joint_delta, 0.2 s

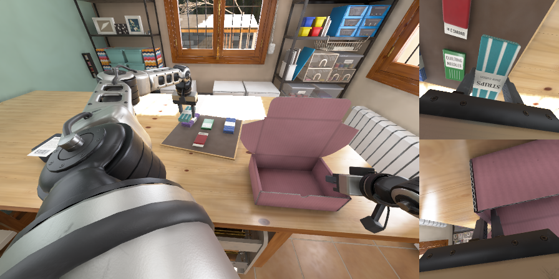R joints 93 7 -115 74 -100 23 -153, 570 106 65, 43 57 -71, -80 60 0, 9. L joints 107 87 -113 57 -88 77 -162, 344 701 89, 9 11 -99, -74 67 0, 51. Torso joints 484. Base. Head 58 38. Camera 86 73 449, 42 67 -62, 85 -53 0

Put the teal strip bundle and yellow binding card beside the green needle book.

R499500500497504500495491 L470449494470530480518491 B500500500
